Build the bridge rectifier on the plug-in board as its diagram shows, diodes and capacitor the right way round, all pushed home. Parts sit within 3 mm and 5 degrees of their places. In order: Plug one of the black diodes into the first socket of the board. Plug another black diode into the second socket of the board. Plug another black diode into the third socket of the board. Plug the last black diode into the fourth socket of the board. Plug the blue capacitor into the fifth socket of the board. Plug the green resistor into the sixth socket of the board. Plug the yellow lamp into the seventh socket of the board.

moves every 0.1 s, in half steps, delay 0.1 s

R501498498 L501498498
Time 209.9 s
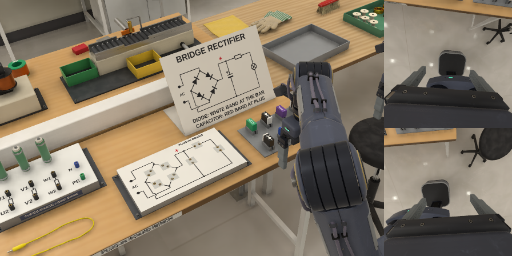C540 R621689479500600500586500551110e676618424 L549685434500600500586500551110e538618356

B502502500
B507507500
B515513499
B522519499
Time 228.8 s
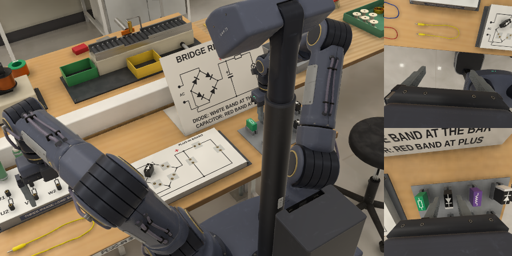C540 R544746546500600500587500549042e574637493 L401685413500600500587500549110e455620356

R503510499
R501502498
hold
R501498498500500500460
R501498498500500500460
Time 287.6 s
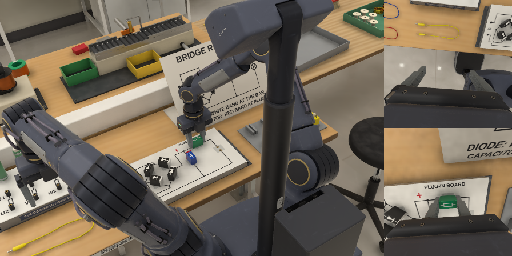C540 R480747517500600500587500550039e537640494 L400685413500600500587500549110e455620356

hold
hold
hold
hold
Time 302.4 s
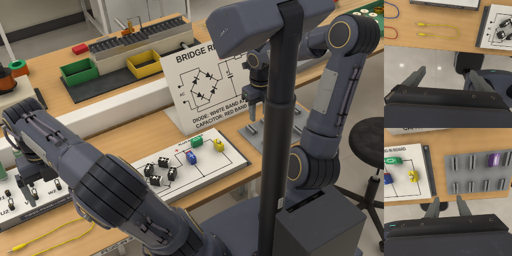C540 R535719515500600500587501550042e578620464 L401685412500600500587500549110e455620357

R513498500
hold
hold
hold
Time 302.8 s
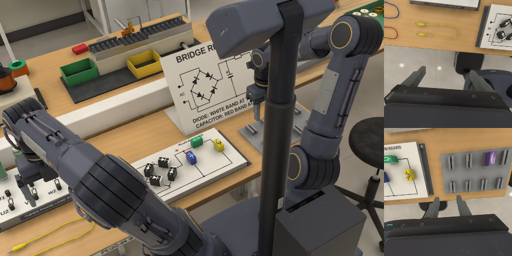C540 R537719516500600500587500550042e579620463 L401685413500600500587500549110e455620357

hold
hold
hold
hold
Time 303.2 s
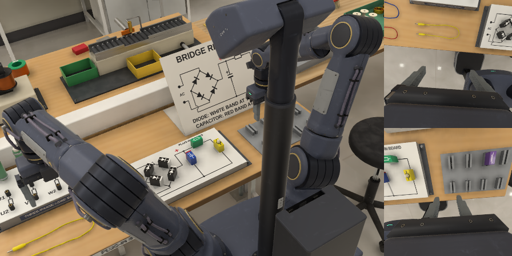C540 R537719516500600500587500550042e579620463 L401685413500600500587500549110e455620357

hold
hold
hold
hold
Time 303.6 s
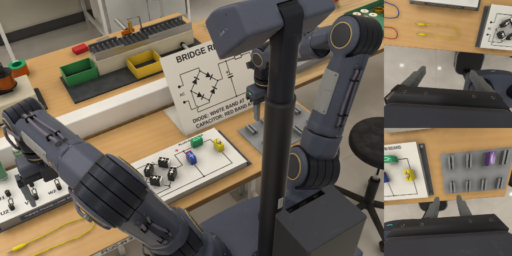C540 R537719516500600500587500550042e579620463 L401685413500600500587500549110e455620357

done
